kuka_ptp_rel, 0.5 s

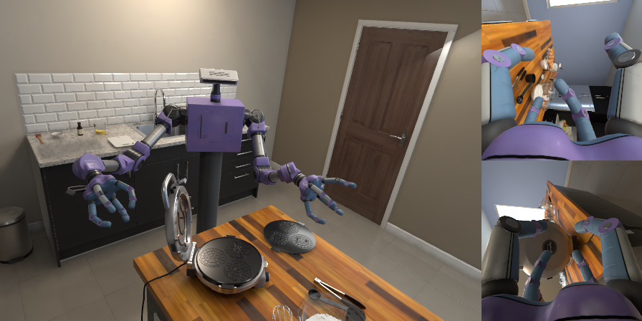R joints 51 33 59 -125 78 -39, 869 -446 235, 78 53 -32, -54 33 -77, 79, tips 0 -51 179, 48 0 179, 0 48 179, -48 0 179. L joints 41 2 82 -19 -52 -96, 904 382 262, 91 40 -11, -20 64 74, 170, tips 0 110 179, 80 0 179, 0 -80 179, 7 0 165. Camera 1818 -273 873, -89 23 -40, 21 97 10

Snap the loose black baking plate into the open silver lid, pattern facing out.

R: PTP_REL {A1 1.20, A2 -6.65, A3 -4.04, A4 1.27, A5 -2.03, A6 2.09}
R: GRIP(57.6)
R: SET_thumb({thumb_x 0.0, thumb_y 9.6, thumb_z -0.1})
R: SET_index({index_x -8.8, index_y 0.0, index_z 0.0})
R: SET_middle({middle_x 0.0, middle_y -8.8, middle_z 0.0})
R: SET_ring({ring_x 8.8, ring_y 0.0, ring_z 0.0})
L: PTP_REL {A1 7.42, A2 -0.70, A3 -10.35, A4 26.02, A5 -29.31, A6 2.60}
L: GRIP(170.3)
